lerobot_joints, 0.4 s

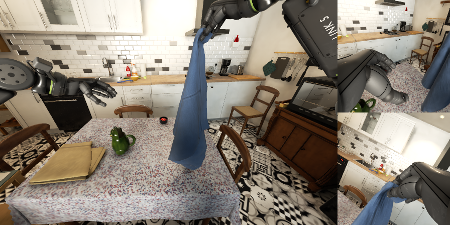R joints 121 39 -64 82 -98 69 -141, 564 -130 603, 46 42 -78, 81 17 56, 0, tips 12 37 105, 19 44 106, 2 43 107, -11 38 102, -23 40 91. L joints 107 66 -76 102 114 -54 42, 522 187 419, 0 -73 -68, -97 16 -17, 58, tips 13 -4 105, 18 -74 105, 4 -74 105, -11 -75 102, -23 -76 91. Torso joints 667. Base. Head -3 29. Camera 145 -4 564, 87 -4 -48, -5 -100 0
{"right_j1.pos": 120.6, "right_j2.pos": 39.3, "right_j3.pos": -63.9, "right_j4.pos": 81.5, "right_j5.pos": -97.8, "right_j6.pos": 68.6, "right_j7.pos": -141.0, "right_grip.pos": 0, "right_thumb_x.pos": 11.9, "right_thumb_y.pos": 36.6, "right_thumb_z.pos": 105.2, "right_index_x.pos": 18.6, "right_index_y.pos": 44.1, "right_index_z.pos": 106.1, "right_middle_x.pos": 2.3, "right_middle_y.pos": 43.1, "right_middle_z.pos": 106.9, "right_ring_x.pos": -10.6, "right_ring_y.pos": 38.1, "right_ring_z.pos": 102.1, "right_little_x.pos": -23.4, "right_little_y.pos": 40.2, "right_little_z.pos": 91.4, "left_j1.pos": 106.6, "left_j2.pos": 66.3, "left_j3.pos": -75.7, "left_j4.pos": 101.6, "left_j5.pos": 114.3, "left_j6.pos": -54.0, "left_j7.pos": 41.6, "left_grip.pos": 71, "left_thumb_x.pos": 12.8, "left_thumb_y.pos": -4.2, "left_thumb_z.pos": 104.7, "left_index_x.pos": 17.5, "left_index_y.pos": -74.3, "left_index_z.pos": 105.2, "left_middle_x.pos": 3.6, "left_middle_y.pos": -74.5, "left_middle_z.pos": 105.3, "left_ring_x.pos": -10.5, "left_ring_y.pos": -74.7, "left_ring_z.pos": 101.8, "left_little_x.pos": -23.1, "left_little_y.pos": -76.0, "left_little_z.pos": 91.2, "t1.pos": 666.5, "forward.pos": 0.0, "left.pos": 0.0, "turn_left.pos": 0.0, "pan.pos": -2.8, "tilt.pos": 28.7}

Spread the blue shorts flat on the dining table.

{"right_j1.pos": 125.8, "right_j2.pos": 33.9, "right_j3.pos": -67.7, "right_j4.pos": 79.9, "right_j5.pos": -107.2, "right_j6.pos": 69.5, "right_j7.pos": -141.4, "right_grip.pos": 0, "right_thumb_x.pos": 18.9, "right_thumb_y.pos": 79.7, "right_thumb_z.pos": 77.2, "right_index_x.pos": 14.7, "right_index_y.pos": 17.8, "right_index_z.pos": 92.1, "right_middle_x.pos": 4.8, "right_middle_y.pos": 28.0, "right_middle_z.pos": 98.5, "right_ring_x.pos": -10.5, "right_ring_y.pos": 38.3, "right_ring_z.pos": 101.6, "right_little_x.pos": -23.3, "right_little_y.pos": 40.2, "right_little_z.pos": 91.4, "left_j1.pos": 93.3, "left_j2.pos": 71.1, "left_j3.pos": -74.5, "left_j4.pos": 103.3, "left_j5.pos": 126.9, "left_j6.pos": -46.3, "left_j7.pos": 31.4, "left_grip.pos": 71, "left_thumb_x.pos": 12.8, "left_thumb_y.pos": -3.7, "left_thumb_z.pos": 104.5, "left_index_x.pos": 17.6, "left_index_y.pos": -74.5, "left_index_z.pos": 105.3, "left_middle_x.pos": 3.8, "left_middle_y.pos": -74.4, "left_middle_z.pos": 104.8, "left_ring_x.pos": -10.3, "left_ring_y.pos": -75.0, "left_ring_z.pos": 102.6, "left_little_x.pos": -23.0, "left_little_y.pos": -76.0, "left_little_z.pos": 91.2, "t1.pos": 666.7, "forward.pos": 0.0, "left.pos": 0.0, "turn_left.pos": 0.0, "pan.pos": -2.8, "tilt.pos": 28.8}
